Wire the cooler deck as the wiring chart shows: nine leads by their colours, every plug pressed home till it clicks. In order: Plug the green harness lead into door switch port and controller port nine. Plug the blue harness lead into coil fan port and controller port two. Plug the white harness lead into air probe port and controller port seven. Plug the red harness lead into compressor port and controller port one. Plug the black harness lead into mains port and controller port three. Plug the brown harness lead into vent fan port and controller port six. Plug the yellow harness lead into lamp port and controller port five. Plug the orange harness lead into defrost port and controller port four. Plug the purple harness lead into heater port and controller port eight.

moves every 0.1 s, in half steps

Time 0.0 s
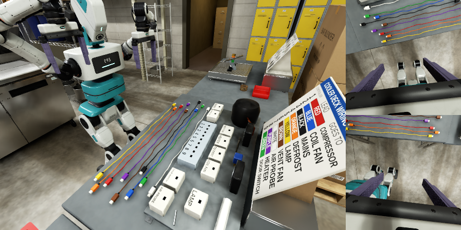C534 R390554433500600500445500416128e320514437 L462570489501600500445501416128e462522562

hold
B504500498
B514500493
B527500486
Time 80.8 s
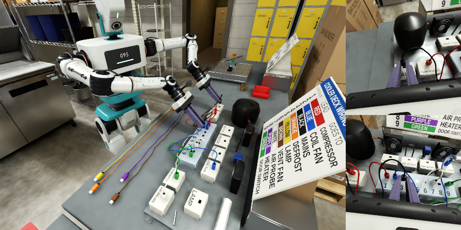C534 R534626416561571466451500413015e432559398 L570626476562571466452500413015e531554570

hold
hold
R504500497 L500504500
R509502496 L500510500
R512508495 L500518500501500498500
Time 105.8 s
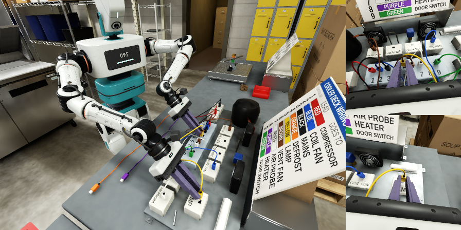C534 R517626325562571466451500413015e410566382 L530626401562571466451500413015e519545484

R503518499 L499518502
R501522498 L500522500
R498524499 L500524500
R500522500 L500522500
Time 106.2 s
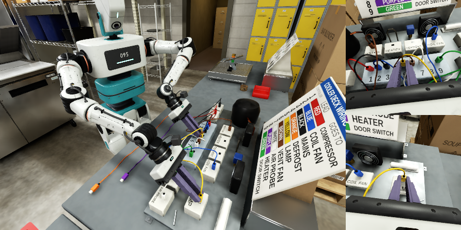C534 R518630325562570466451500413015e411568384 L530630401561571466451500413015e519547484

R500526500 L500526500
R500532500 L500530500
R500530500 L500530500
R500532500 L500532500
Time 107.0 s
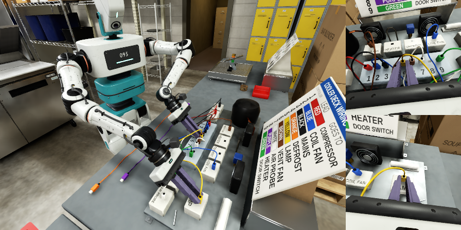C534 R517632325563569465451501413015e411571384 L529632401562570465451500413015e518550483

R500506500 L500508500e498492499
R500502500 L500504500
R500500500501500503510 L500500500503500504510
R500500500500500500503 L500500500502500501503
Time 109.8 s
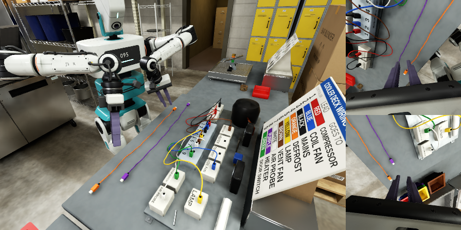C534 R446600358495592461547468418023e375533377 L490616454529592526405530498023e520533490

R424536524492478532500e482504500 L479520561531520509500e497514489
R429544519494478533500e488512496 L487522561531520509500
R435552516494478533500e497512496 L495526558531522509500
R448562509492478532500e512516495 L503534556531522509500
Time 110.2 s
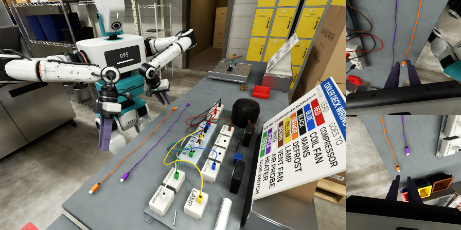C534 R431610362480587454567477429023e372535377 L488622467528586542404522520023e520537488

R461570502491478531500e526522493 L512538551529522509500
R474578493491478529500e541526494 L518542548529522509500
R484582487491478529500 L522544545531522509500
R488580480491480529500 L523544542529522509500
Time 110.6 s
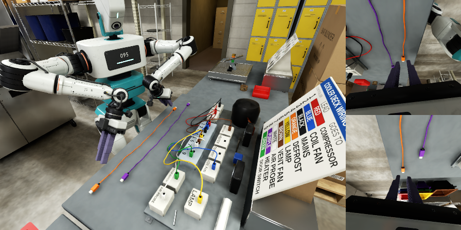C534 R426627360470577444581490443023e380541375 L492631478531577556408508539023e521546487

R487572477492480528500 L521540538526520507500
R488550480494484520500 L513528527518514505500
R492528485498490512500 L508516515510508503500
R497512492 L504508505504504502500
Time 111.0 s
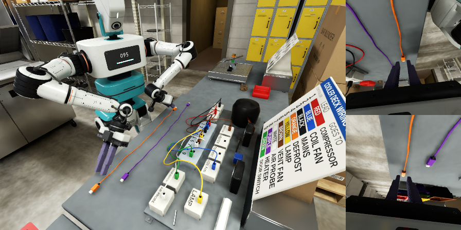C534 R423636356465571439587500451023e388547375 L495636483534571562412500548023e521552485

L502502501
L500500500
hold
R498500499
R495502493 L503502506
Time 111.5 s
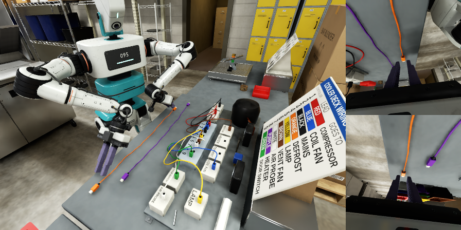C534 R423637356466571439587500451023e388547375 L495637483534571562412500548023e521552486

R490504484 L510506516
R484514469e471516494 L516516531
R477524461e467526494 L519524541
R481534467e479526496 L516532533
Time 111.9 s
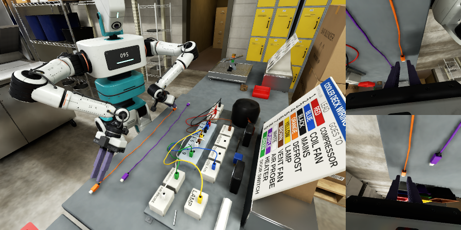C534 R420640350465571439587500451023e383550374 L498640489534571562412500548023e524554490

R490536481e492532498 L510536519
R495528493e496530498 L505530507
R498520499e496520498 L501518503
Re500510500 L500508500
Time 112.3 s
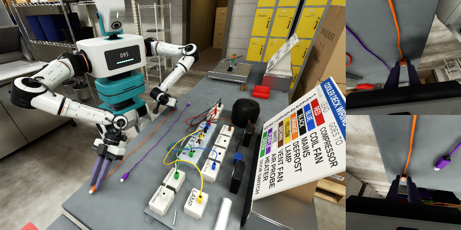C534 R418646347465571439587500451023e381556374 L500646492534571562412500548023e525557491

hold
hold
R500500500500500500477 L500500500500500500477
L500500500
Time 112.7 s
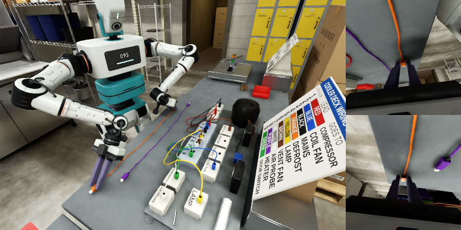C534 R419646348465571439587500451023e381556374 L500646492534571562412500548023e525557491

hold
hold
hold
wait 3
R500496500499502497500 L498494499498500499500
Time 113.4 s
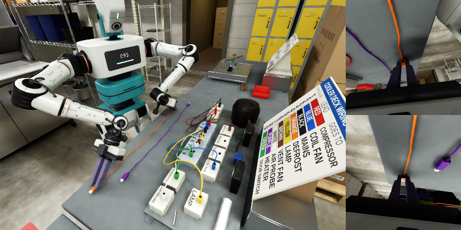C534 R419646348465571439587500451015e381556374 L500646492534571562412500548015e525557491

R501488503501504494500 L499486497495496497500
R503470506505510487500 L497466492487490495500
R506456510507516479500 L496448487479484493500
R511446510508520472500 L498438478474480493500e516438533
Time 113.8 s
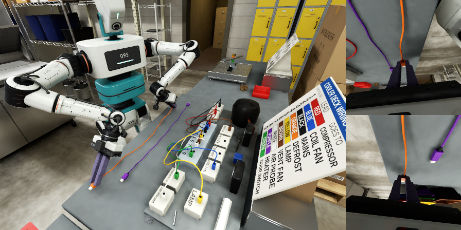C534 R419640349469576443583493445015e376553374 L499639490532576557409507542015e527551494

R516444513509522471500 L501436469472478492500
R526446516509522471500 L506440458471478491500
R534452518509522471500 L512446450471478491500
R541456517509522471500 L515450445471478491500
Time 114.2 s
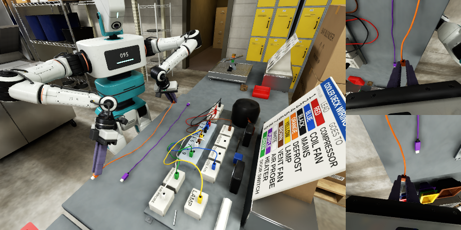C534 R425629352478585453570479431015e368549374 L500626481529585544405520523015e529539501

R547460518509522471500 L517456441472476490500
R549464519509524471500 L519460438472478490500
R549468519509522469500 L520462436469478491500
R551468520509522469500 L522464437469478491500
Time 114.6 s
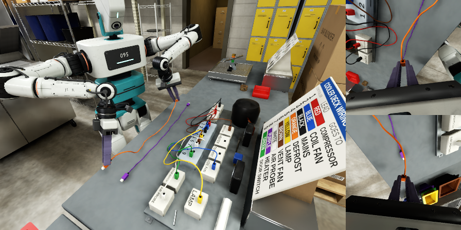C534 R435621356491592461551471419015e367547375 L504617468528591529404530501015e529533505

R553470519509522469500 L522468437469478491500e495476509
R555472520509522471500 L522472432469478491500e494478503
R555474520509522471500 L523474431471478491500e495484502
R553476519509522469500 L523478431471478491500
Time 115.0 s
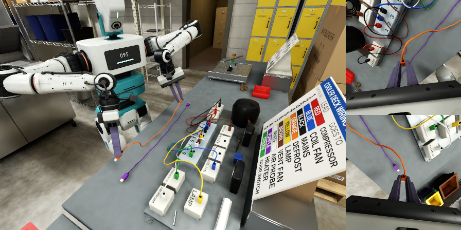C534 R447614360506594467529467410015e368546375 L509610453531594513408533477015e528529506

R556478518508522468500 L523480431469478491500
R558480519508522468500e504496500 L524484429469480491500
R557482521509520471500 L525488430469480491500
R559484522509520469500 L526494428469478491500
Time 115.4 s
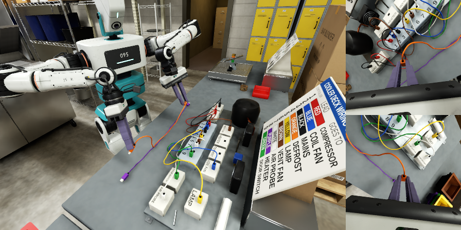C534 R459610364523593471506469405015e369546375 L514607438536593497416532456015e527528504

R560488520509522469500 L526498428469478491500
R560492520509522469500 L528500429469478491500e489502478
R561494521508522468500 L529500432469478491500
R560496520508522468500 L533500432469478491500
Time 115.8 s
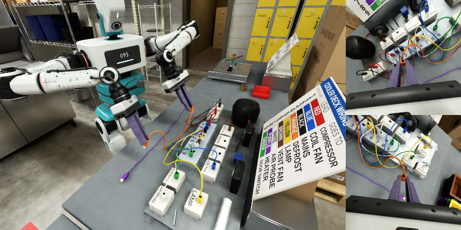C534 R471608368537588472486475404015e372548374 L519606424544589485426526438015e524529498

R560496520509522469500 L539502434469478491500
R562498519509522469500 L547504444469478491500
R562498519507520470500e530514500 L552510453469478491500
R560500520507520470500e531516501 L547526466469480491500
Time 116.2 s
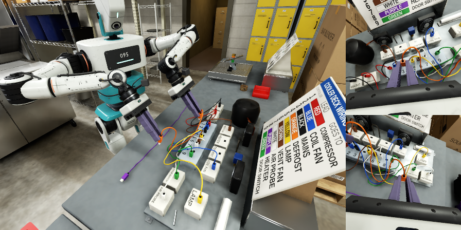C534 R484607372551580470465487407015e377552374 L528607411553581474440514422015e523533494

R554500517508520472500 L536544478472482490500
R541500512507516479500 L519562490480486492500
R527498509504510484500 L506568497487490495500
L499558502492494498500e496532487
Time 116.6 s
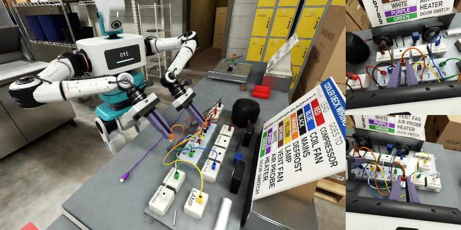C534 R495607376561571465451500413015e383556374 L534619407561572467451501413015e524542491

R504500502 L495542504
L494522503
R500498500 L494508503
hold
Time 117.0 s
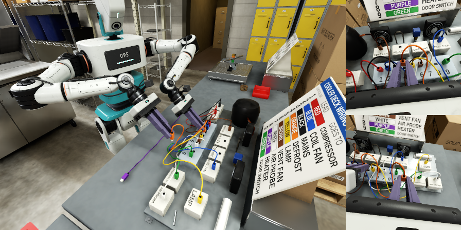C534 R495607376562570465451500413015e383557374 L534625407562571466452500412015e524545490

L497502501
hold
L500500500
L500500500
L500504500
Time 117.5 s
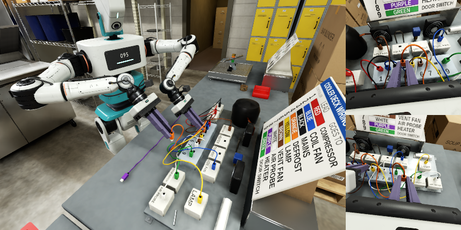C534 R495607376562570465451500413015e383557374 L533625407562571466452500412015e524545490

L500510500
L500518500
L500522500
L500522500
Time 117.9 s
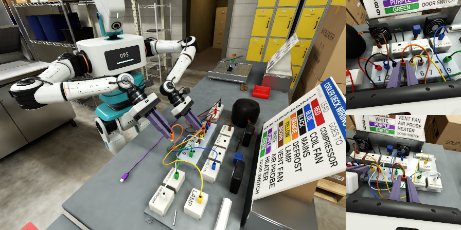C534 R495607376562570465451500413015e383557374 L533629407562571466452500412015e523547490

L499522502502502501500
L499528502
L499532502
L499532502
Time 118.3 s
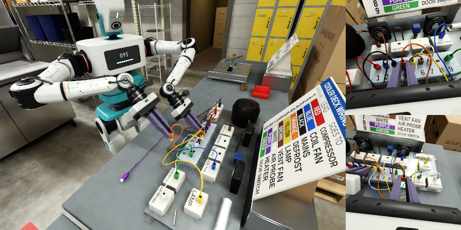C534 R495607377562570465451500413015e383557374 L533631407563570465451500413015e523549489

L499534502
L502532501503500506500
Le500504500
hold
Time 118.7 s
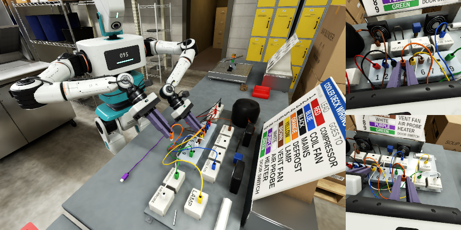C534 R495607377562570465451500413015e383557374 L533632407563570465452500412015e523550489

hold
L500514500
L500508500
L500504500
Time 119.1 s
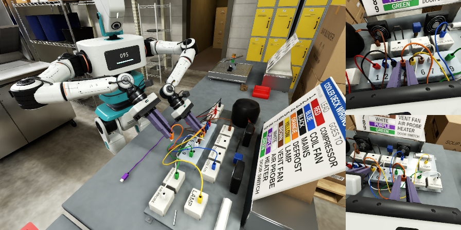C534 R495607376562570465451500413015e383557374 L533632407562571466452500412015e523549489

L500500500501500503510
L500500500501500503503
L499500502
L496496503
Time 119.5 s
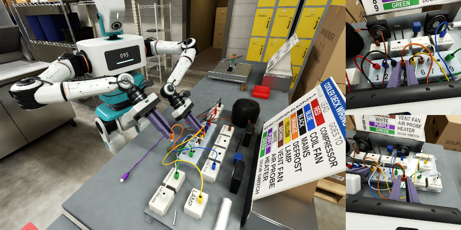C534 R495607376562570465451500413015e383557374 L533632407561572466452500412015e523549489

L490490506
L477474513
L462456521e498468504
L449440530e495454504
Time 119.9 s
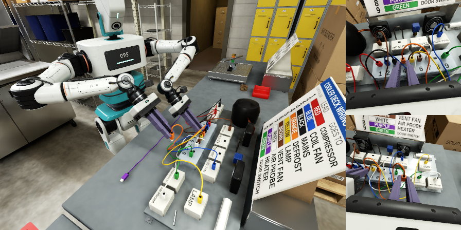C534 R495607376562570465451500413015e383557374 L528626410561572466452500413018e524545490

R504500505 L444432538e495450509
R518500518e526494502 L453434556501500498500
R532500534e545492505 L465442572501500498505
R548500550 L486460587
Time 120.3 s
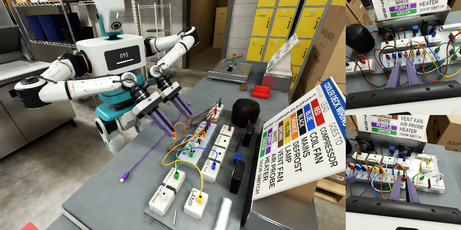C534 R499607380562570465451500413015e388556375 L518613422561571466451500413018e524535495

R561500556 L504474597
R573500549 L515486598
R580500537 L516492590
R583502514e574500532 L512496563e516492551
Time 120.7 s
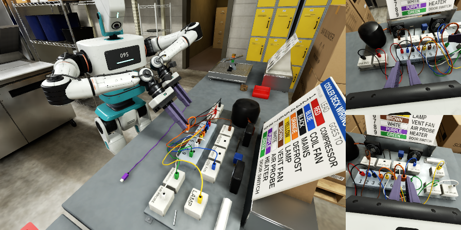C534 R512607389562571465451500413015e405557380 L519609440561571466451500413023e531532511

R584502490e565498531 L508498533e506492528
R583504471e556504531 L504500513e502496510
R581510461e555508533
R576520458
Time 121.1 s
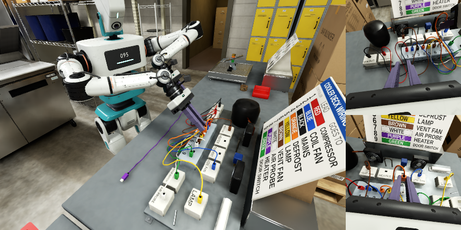C534 R532609386561571466451500413015e419557387 L521608447561571466451500413023e532531515

R568532461
R552550469 L501500498
R536568478
R523562485
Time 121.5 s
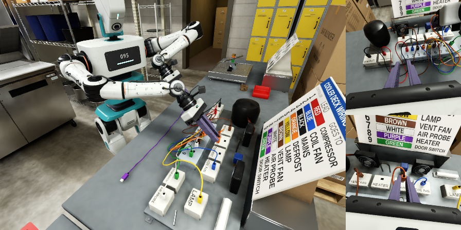C534 R544619379562571466451500413015e428564395 L521608447561571466451501413023e532531515

R514546489
R509524491
R507510495
hold
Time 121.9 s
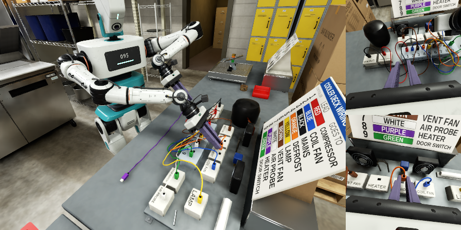C534 R547625378562570465451500413015e430568398 L521608447561571466451501413023e532531515

R501500498
Re502492501
hold
hold
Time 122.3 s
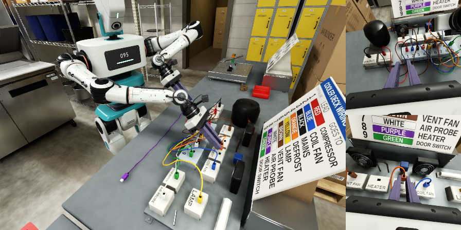C534 R547625377562570465451500413015e431567398 L521608447561571466451501413023e532531515

hold
hold
R499504502
R499510502
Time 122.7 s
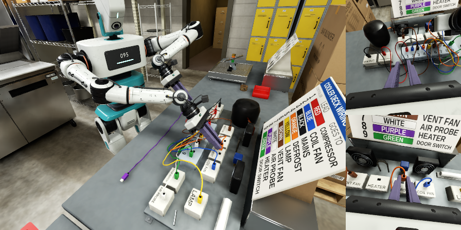C534 R547626378562570465451500413015e431567398 L521608447561571466451501413023e532531515

R497518501
R498522499
R500522500
R502522501
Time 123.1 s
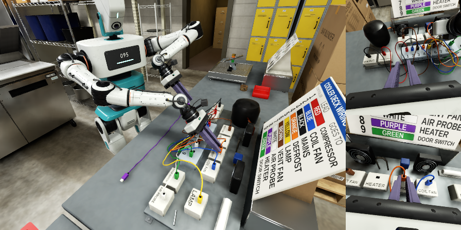C534 R547630378562570465451500413015e431569399 L521608447561571466451501413023e532531515

R500522500
R500528500
R500530500
R500532500
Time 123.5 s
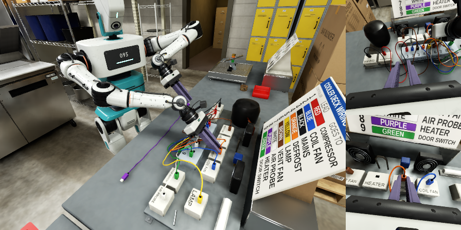C534 R547632378563569465451500413015e431571399 L520608447561571466451501413023e532531515

hold
hold
R500514500
R500506500
R500502500
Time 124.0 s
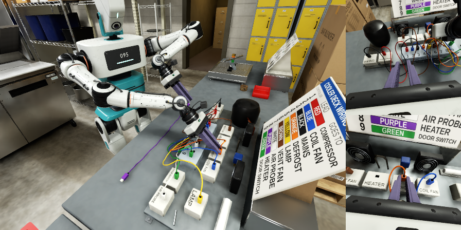C534 R547632378563570465451500413015e431571399 L521608447561571466451501413023e532531515

R500500500502500501510
R500500500502500501503
hold
R496496503 L499500502502502501500
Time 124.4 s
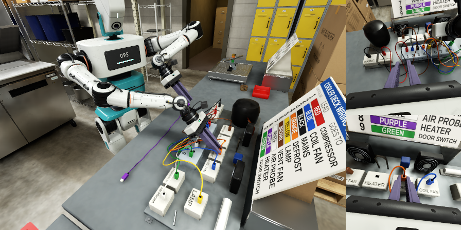C534 R547632378562570466451501413015e431571399 L521608447561571466451501413023e532531515

R491490504 L498502508505504503500
R478474511499498502500 L495502518513510505500
R463458519497496505500e473466466 L491504527521516507500
R453448525494490515500 L490506533527518509500
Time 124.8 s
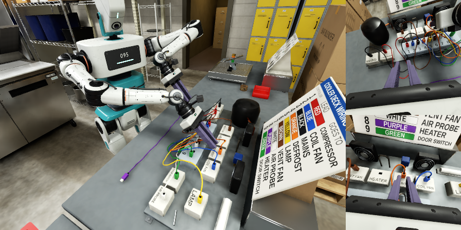C534 R541625381561572466453498412018e427567394 L519609451555578470443509418023e533530519

R449444528494484524500 L490508537528520510500
R449442530494480529500 L489508539531522509500
R447440529491478531505 L489508539531522509500
R444440530490476533500 L490508537530522511500
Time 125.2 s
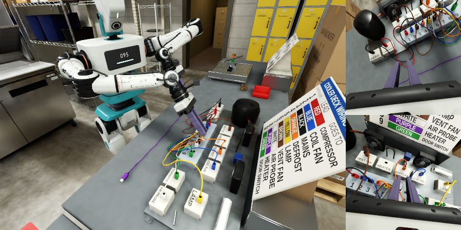C534 R529613387550581469469484406018e423556390 L517611459545587481430521432023e533528526

R442442529492476532500 L490508537530522511500e500492518
R441444528492478532500 L491508538531522509500e497490510
R437446526492478532500 L490508537531522509500
R433452521491478534500 L491510538531522509500
